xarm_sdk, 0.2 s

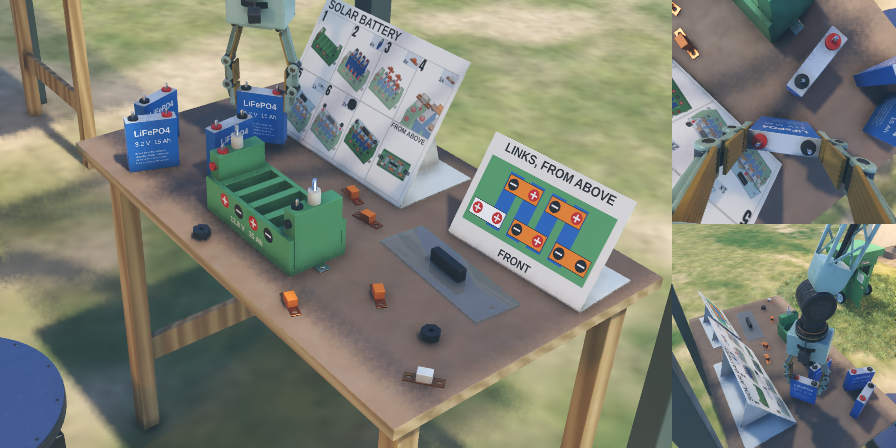R 680 -227 916, 0 0 -100, -62 78 0, 99. Base. Camera -320 -1713 1787, 53 65 -55, 79 -61 3
arm.set_servo_cartesian([679.8, -226.7, 916.4, 180.0, 0.0, -141.6])
arm.set_gripper_position(478)
base.move(0.0, 0.0, 0.0)

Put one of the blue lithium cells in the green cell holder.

arm.set_servo_cartesian([680.2, -226.9, 966.2, 180.0, 0.0, -147.8])
arm.set_gripper_position(434)
base.move(0.1, -0.1, 0.0)
